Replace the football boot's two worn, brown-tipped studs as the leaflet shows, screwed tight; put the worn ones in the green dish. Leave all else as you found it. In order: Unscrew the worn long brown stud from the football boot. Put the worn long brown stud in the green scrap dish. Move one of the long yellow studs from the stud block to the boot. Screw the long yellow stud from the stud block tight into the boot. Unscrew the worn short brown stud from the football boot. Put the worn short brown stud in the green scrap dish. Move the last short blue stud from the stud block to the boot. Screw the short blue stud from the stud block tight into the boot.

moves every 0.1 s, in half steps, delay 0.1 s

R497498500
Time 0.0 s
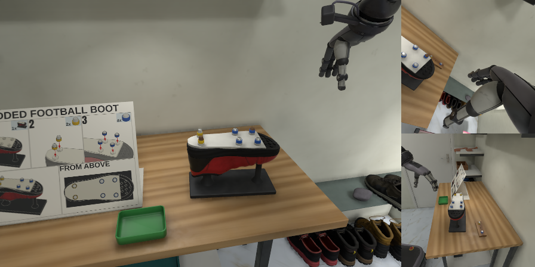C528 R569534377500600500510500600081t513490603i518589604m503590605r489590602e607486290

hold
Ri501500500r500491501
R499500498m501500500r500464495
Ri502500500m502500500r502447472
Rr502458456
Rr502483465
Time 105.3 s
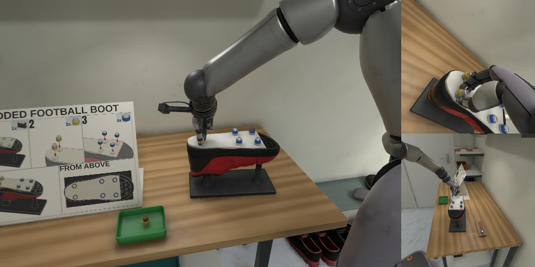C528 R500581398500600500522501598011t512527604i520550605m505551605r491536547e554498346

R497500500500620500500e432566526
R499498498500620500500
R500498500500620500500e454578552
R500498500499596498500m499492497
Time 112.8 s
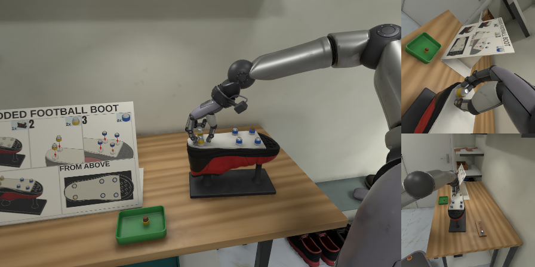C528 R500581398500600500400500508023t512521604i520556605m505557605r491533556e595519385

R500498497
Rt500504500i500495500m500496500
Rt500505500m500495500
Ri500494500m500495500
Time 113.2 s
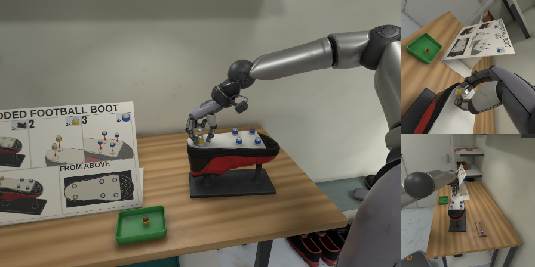C528 R500581398500600500400500508019t513523604i520554606m505555605r491533556e595520385

Rt500504500i500499500m500495500
Rt500504500m500500499
Rt500504499i499495499m500497499
Rt501513495i498489496m500492496r500500498
Rt502521491i498485495m499487495
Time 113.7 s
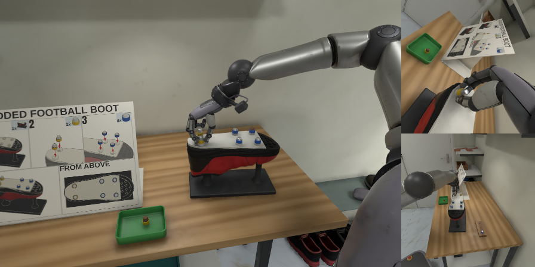C528 R500581398499600500400499508012t513528604i520552606m505553605r491533556e595520385

R500498497502506499500t503523489i497485494m499487493r500500497
R499498496500540497500m499488494
R496500495500578497500t503523489m500487494r500500498
R498500497500606500500t504525489i498485494r500500498
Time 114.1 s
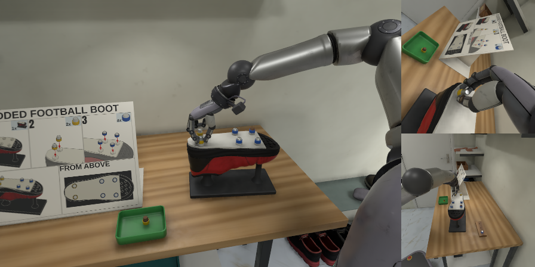C528 R500581397501600500402501521009t511529603i519550605m504551605r491533552e594517383

R500498497501616502500i498487495r500500498
R500498500501622502500t509526488i498489495m500486493r500500498
R501498502502628499500t511524489i498491496r500501498
R501500502503608500500t513521491i499492497r500501498
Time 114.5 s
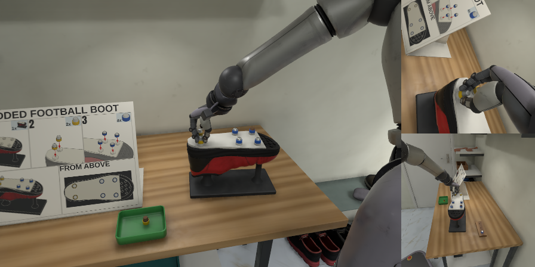C528 R499581397500600499447501585006t503531602i520546604m507553605r491534550e569494353

R503500500501568502500t516519492i498494497r500501498
Rt517517493i498496498
Rt518517494i498495498m497481491r500501499
hold
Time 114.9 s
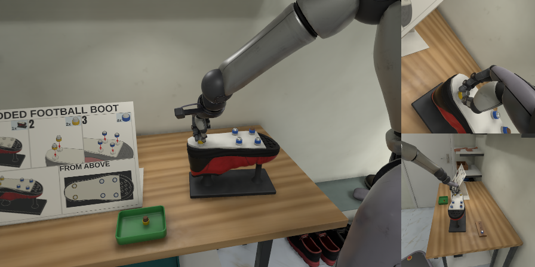C528 R499580397499600500474500597004t504533601i520544604m505553606r491535548e562494345

Rt519517494m499482492r500501499
R500500500500500500500t518517493i498493497m504486493
Rm505488494
hold
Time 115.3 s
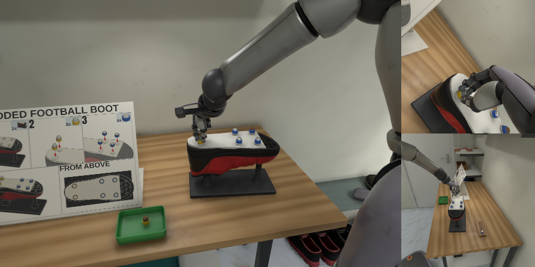C528 R500580397499600500474499597003t507533602i521545604m503551606r491536547e562494345

hold
Rt513518492i496491496m499484492
hold
R500504497t495513495i498492497m499488495
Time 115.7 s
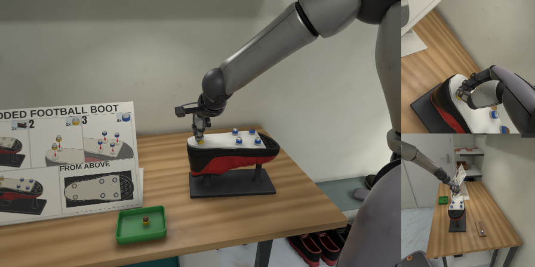C528 R499580398499600501474499597000t522538601i519544604m505550605r491536547e562494345

Rt495510496
R503504490499496498500t495506497i499495498m500494497r500500501
R507506492498492497500t493494501i499502500m501500499r500499504
R507506492498478497500t491484503i500510501m501507501r500498506
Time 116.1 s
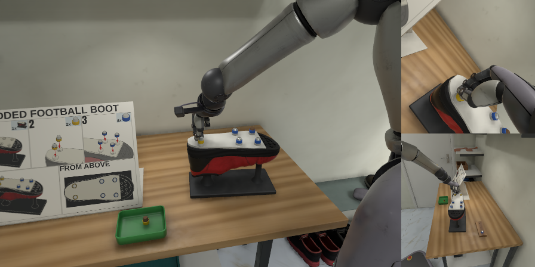C528 R499580398499600501473499596000t522539601i519546605m504548604r491536547e562494345

R507504492499462498500t491481504i501511501m501508501r500499505
R508502494499436498500t489480504m501508501r500499505
R506502498500412500500t491485502i500503500
R502500499498398501500t498496500m500501500
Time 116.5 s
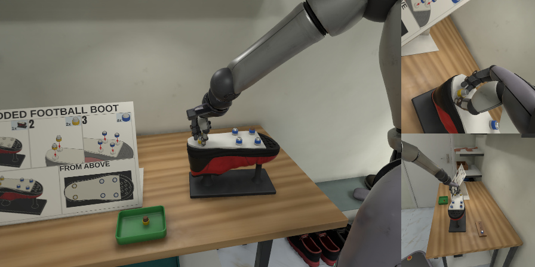C528 R500581397500600500449500586024t512521604i520557606m505557605r491534554e566494349

R499500498500392500500t501502500
R500498500500390500500t502505500i500499500
R501498502500392500500m500499500
R504498505500416503500
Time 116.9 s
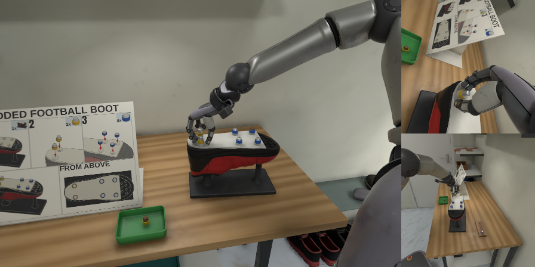C528 R500581397501600500407501536024t512521604i520557606m505557605r491534555e586504372

hold
hold
R498496494500496500500
hold
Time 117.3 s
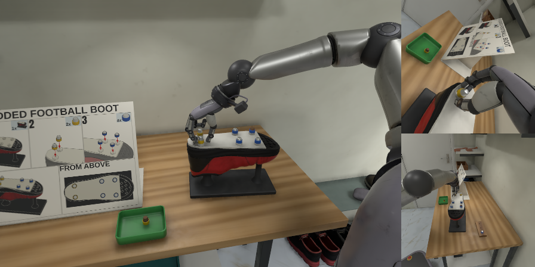C528 R500581398500600500400500508022t512522604i520556606m505557605r491534555e594518384

hold
R500500500t500501500i500497499m500498500
Rt500504500i500493499m500495500
Ri500494500m500495500
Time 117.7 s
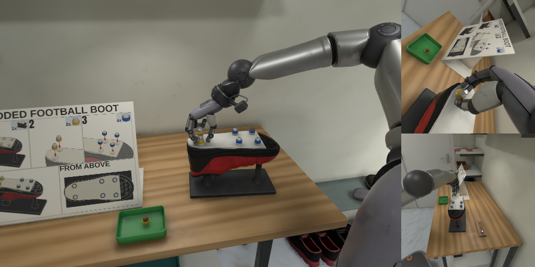C528 R500581398500600500400500508020t512523604i520555605m505555605r491534555e594518384

Rt500504500i500496500m500495500
Rt500504500i500502500m500499500
Rt500502500
Rt501507498i499494499m500495498
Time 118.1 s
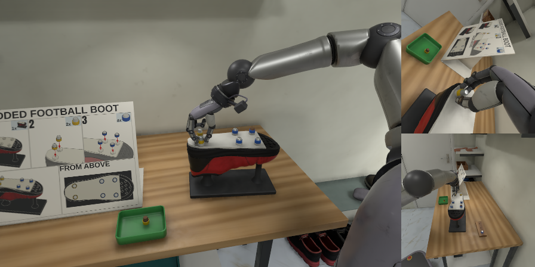C528 R500581398500600500400500508014t512527605i520553606m505553606r491534555e594519384

Rt502517493i498488496m499489495r500500498
Rt502519493i498487496m499488495
R498500494502528499500t502519493m499488495r500500497
R498500494502566499500t502519492
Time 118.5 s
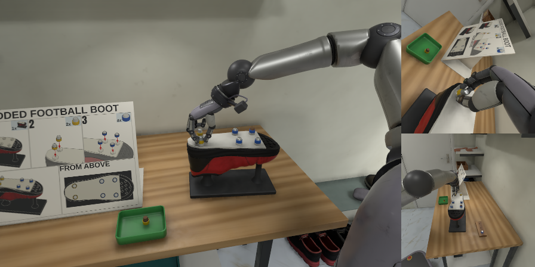C528 R500581398500600500400500509010t513528604i520550605m505551605r491534554e594519384

R498500494500600497500t502520492i498489496r500500498
R499500496500616500500t505523490i498489496m500488494r500500498
R499500498500626500500t508527488i498488495m500485492r500500498
R500498500503632500500t511525489i498490496r500500498
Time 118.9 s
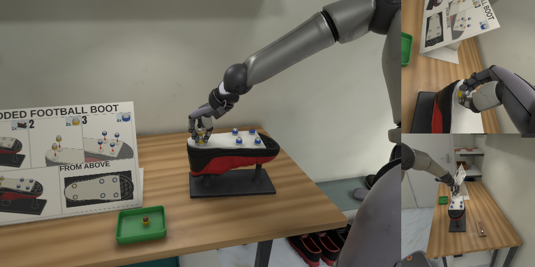C528 R500581397501600499422501562008t506529603i519547605m505552605r491534551e582500367

R501498502503618500500r500501498
R503498500503576500500t515521491i498493497m499485493r500501498
Rt518518493i499495498m499487494
Rt519516494i499497498m499487494r500501499
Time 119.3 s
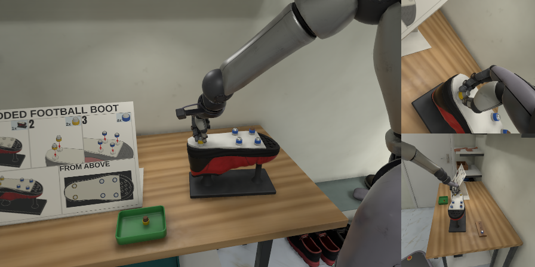C528 R499581397500600500472500596004t502533601i519544604m506554606r491535548e560494343

Rt519514495m499485493r500501499
Rt516510497i499498499r500501499
R500500500500500500500t516511496m498484492
Rt516514496i498495499m498482492
Rt515515495m499483492
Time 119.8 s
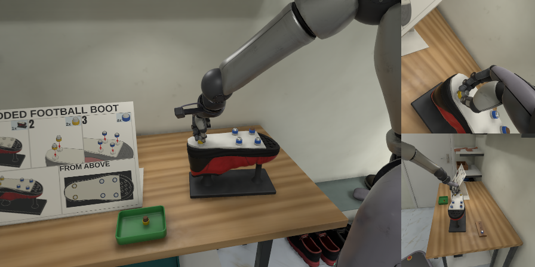C528 R499580397500600500474500596006t507532602i520545604m505553606r491536547e560494342

Rm500485493
R502504496t500509496i499495498
Rt493505498i500497499m499493497
Rt492499501i500499500m500496499r500500501
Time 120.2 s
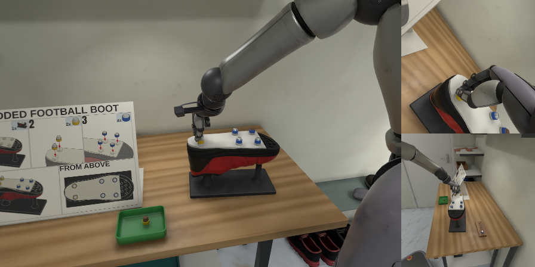C528 R499580398499600500474499597000t521536602i519544604m505549605r491536547e560494342

Rt493497501i500501500m500497499r500500502
Rt492494501i500504500m500500499r500499503
Rt492487502i501509500m500505499r500498505
Rt492484503i501512501m500508500r500498506
Rt493485503i500510501m500508501
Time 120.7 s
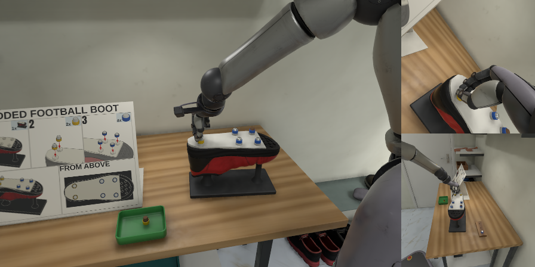C528 R499580398499600500474500597005t519533602i520550605m505552605r491535551e560494342

Rt496491501r500500503
Rt499497500m500502500
hold
R500496497500504500500
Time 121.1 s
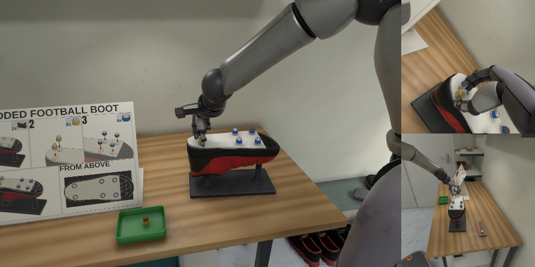C528 R500580397500600500474500596028t512519605i520559606m505560606r491534555e560494342

R502480499500520500500
R507464502500540500500
R524452509500566500500
R548452517500584500500
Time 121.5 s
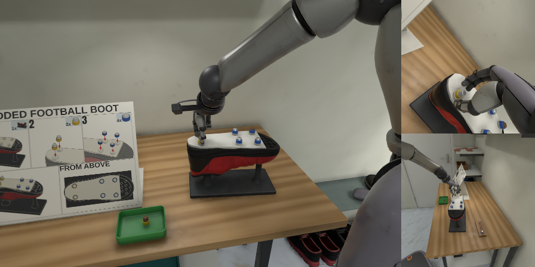C528 R500578397500600500484500599028t512519604i520559606m505560605r491534556e559494340

R570466528500594500500e486504488
R584482532499598498500e493506518
R592496536499598498500e493510530
R593500538500598497500e489514533
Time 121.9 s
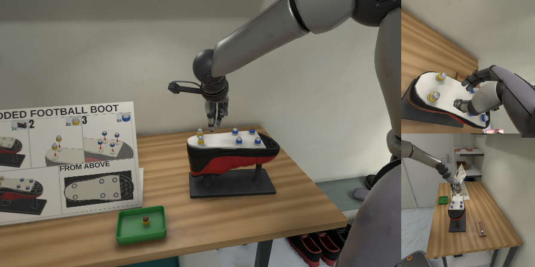C528 R513571402499600500545501589028t512519604i520559606m505560605r491534556e557495340

R591500539502598499500e487518532
R590500538502596499500e487520540
R585502534499590498500
R574508530499580498500
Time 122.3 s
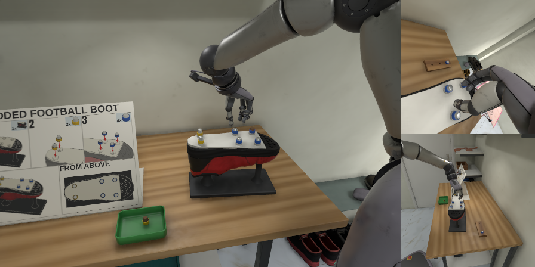C528 R529571410499600500588500548028t512519604i520559606m505560605r491534556e555498347

R552516519499564498500
R527520510502544499500
R511514502502524499500
hold
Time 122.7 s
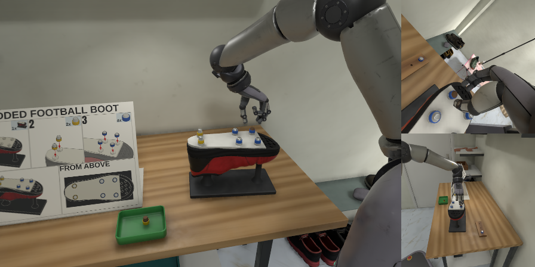C528 R538574413500600500599500514028t512519604i520559606m505560605r491534556e554501351

hold
hold
R499502498
R497510500
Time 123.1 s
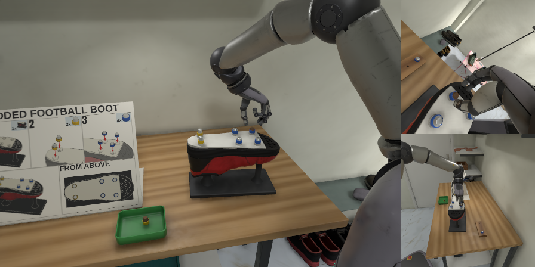C528 R538575413500600500599500510028t512519604i520559606m505560605r491534556e553502352

R496518498
R496524498
R498524497
R499520498
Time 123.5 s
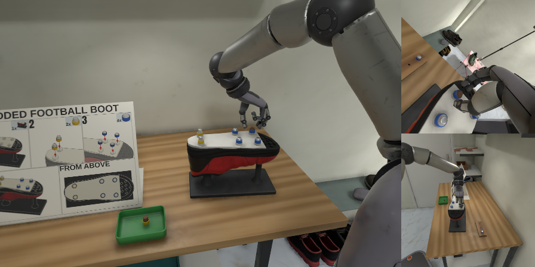C528 R538578413500600500599500510028t512519604i520559606m505560605r491534556e552503353

R499512498
hold
hold
hold
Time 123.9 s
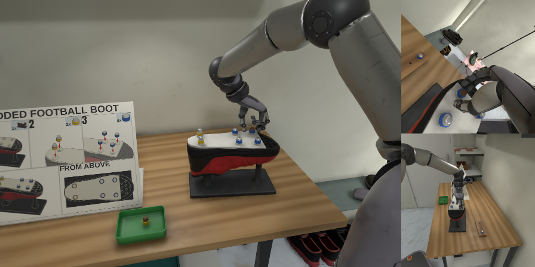C528 R537581413500600500599500510028t512519604i520559606m505560605r491534556e551504353

Rt500505500i500495500m500496500
Rt500506500i500494500m500489500
Ri500494500m500495500
Rt500504500i500494500m500495500
Rt500504500i500495499m500500499
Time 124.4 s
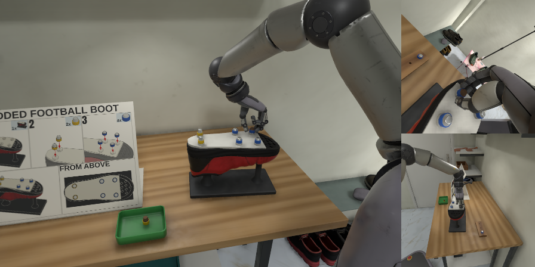C528 R538580413500600500599500510017t512525604i520553606m505553606r491534556e551504353

R499500498t500504500i500498499
Rt501505498i499495498m500496498
Rt502514495i498490497m500490497r500500498
R500498497500496500500t502518492i498488496m500488495
R500498497500472500500t502519492i498488496r500500497e513486490
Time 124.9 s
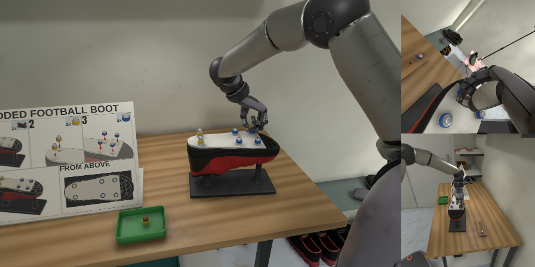C528 R538581413500600500599500510010t513529604i520550605m505552605r491534555e551504353

R498498497500444500500t502520492m499488495
R498498497500424500500t502521491i497488496r500500498
R498498497500418500500t501521491i497488495r500500498
R498498497500416500500t500523489i497486494m500488494r500500498e545464469
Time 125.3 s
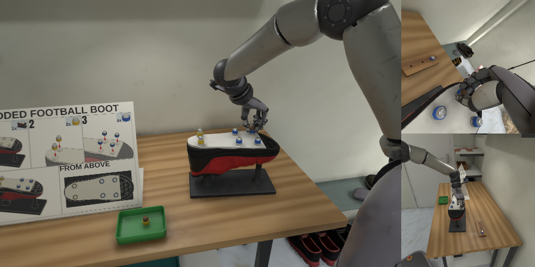C528 R538581413500600500590500543009t516529604i520550606m504550605r491534552e554500350

R499498498500416500500t498522490m500489494r500500498
R499498498500416500500t496522490r500500498
R497498500500416500500t494521490i497484494m501491495r500501498
R499498498500416500500t492521491r500501498e561474492
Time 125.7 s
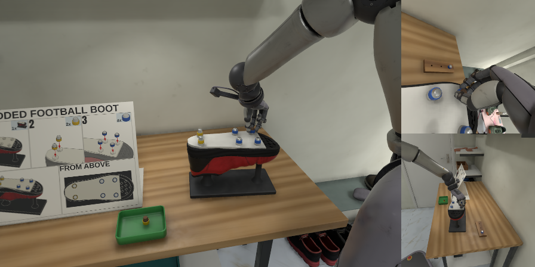C528 R538581413501600500558500582006t520531603i520551605m503548604r491534549e562494345

R499498498501416502500t490520491
R497498500501416502500
R498500497500420500500t489518492i498485494m501492496r500501499
R500500497500446500500t493517492i498488495
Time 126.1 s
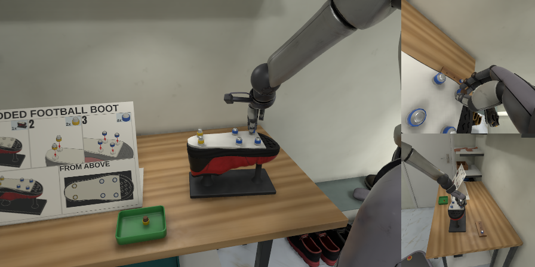C528 R538581413500600501509499600009t514530604i520550605m504551605r491535548e572490344

R503500498500474500500t497516493i498491496m500490495r500501499
Rt501515494i498494497m500489495
Rt502517493i498493497m499487494
Rt503521491i498491496m499485493
